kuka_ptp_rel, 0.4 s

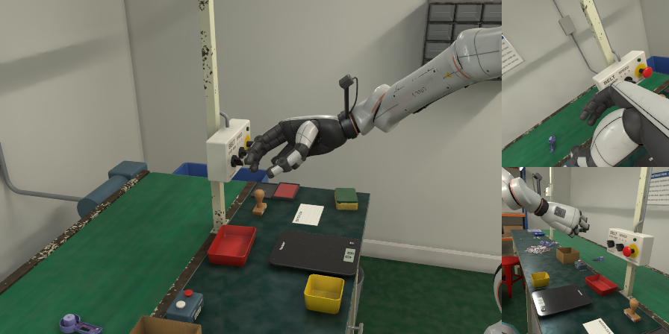R joints 100 7 115 60 68 -57, 232 -544 1052, 87 13 -48, 11 -99 -7, 54, tips 22 31 176, 33 106 178, 9 106 177, -14 57 93, -30 55 83. Torso joints 421. Camera 702 308 1464, -42 -82 -39, -88 47 -3

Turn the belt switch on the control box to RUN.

PTP_REL {A1 0.42, A2 1.93, A3 4.30, A4 16.26, A5 -10.54, A6 19.95}
GRIP(61.2)
